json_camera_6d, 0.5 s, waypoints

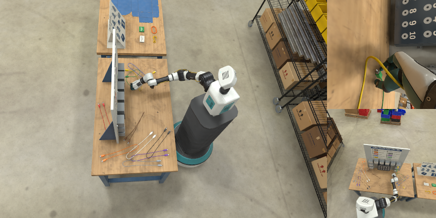R -301 -217 2277, -57 -2 82, -61 67 -42, 16, tips 15 25 124, 15 69 126, 7 43 74, -10 41 66, -21 39 59. Base. Camera 1968, 12 -45 -88
{"arm": {"position": [-0.301, -0.217, 2.277], "rotation": [0.540, 0.744, 0.393, -0.615, 0.668, -0.420], "gripper": 0.016, "thumb": [0.015, 0.025, 0.124], "index": [0.015, 0.069, 0.126], "middle": [0.007, 0.043, 0.074], "ring": [-0.010, 0.041, 0.066], "little": [-0.021, 0.039, 0.059]}, "base": [0.000, 0.000, 0.000]}

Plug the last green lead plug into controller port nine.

{"arm": {"position": [-0.301, -0.217, 2.277], "rotation": [0.539, 0.744, 0.393, -0.615, 0.668, -0.420], "gripper": 0.003, "thumb": [0.015, 0.031, 0.124], "index": [0.016, 0.056, 0.125], "middle": [0.006, 0.043, 0.073], "ring": [-0.010, 0.041, 0.065], "little": [-0.022, 0.039, 0.058]}, "base": [0.000, 0.000, 0.000]}
